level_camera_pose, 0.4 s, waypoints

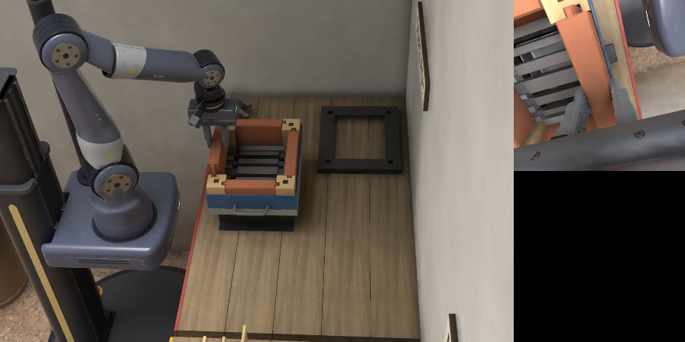R -198 1270 1419, 0 100 0, -100 0 10, 28. Base. Camera 1465, -6 69 72, 100 8 0
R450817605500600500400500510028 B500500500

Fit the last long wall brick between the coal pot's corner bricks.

R450826605500600500400500510000
